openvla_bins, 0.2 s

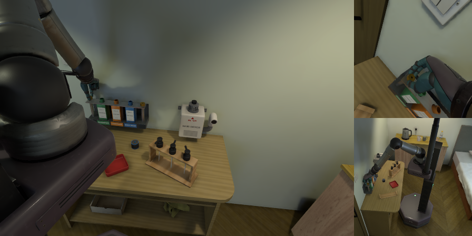R -450 -110 943, -11 79 60, -27 -60 75, 16, tips 15 32 124, 24 63 125, 5 63 125, -10 43 56, -22 42 51. Base. Camera 676, 8 -83 -55

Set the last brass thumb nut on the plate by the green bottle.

128 130 130 127 140 136 2 128 128 128 128 128 128 128 128 128 128 128 128 128 128 128 128 128 128
